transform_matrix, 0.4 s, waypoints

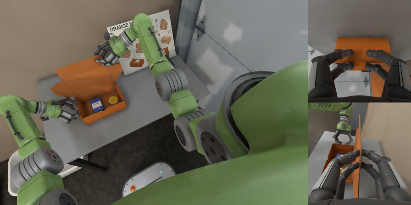R 665 -45 1066, 14 85 -51, 97 -1 26, 0, tips 18 -4 145, 18 9 146, -18 7 145, -18 -6 146. L 589 170 871, 1 -64 -77, 100 0 1, 26, tips 18 21 131, 18 -21 130, -18 -21 130, -18 21 131. Base. Camera 90 -32 1543, 45 -24 -86, -47 -88 0
right matrix: -0.215 0.966 0.143 0.665 0.532 -0.007 0.847 -0.045 0.819 0.257 -0.512 1.066; gripper: 0.000; thumb: 0.018 -0.004 0.145; index: 0.018 0.009 0.146; middle: -0.018 0.007 0.145; ring: -0.018 -0.006 0.146
left matrix: 0.006 1.000 0.006 0.589 0.765 -0.001 -0.644 0.170 -0.644 0.009 -0.765 0.871; gripper: 0.026; thumb: 0.018 0.021 0.131; index: 0.018 -0.021 0.130; middle: -0.018 -0.021 0.130; ring: -0.018 0.021 0.131
base: 0.000 0.000 0.000

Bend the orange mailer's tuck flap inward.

right matrix: -0.459 0.840 0.290 0.656 0.528 -0.005 0.849 -0.045 0.715 0.543 -0.441 1.060; thumb: 0.018 0.020 0.130; index: 0.018 -0.028 0.121; middle: -0.018 -0.027 0.122; ring: -0.018 0.030 0.120
left matrix: 0.000 1.000 0.000 0.588 0.770 0.000 -0.639 0.169 -0.639 0.000 -0.770 0.863; gripper: 0.027; thumb: 0.019 0.021 0.130; index: 0.018 -0.022 0.130; middle: -0.018 -0.023 0.134; ring: -0.018 0.026 0.133
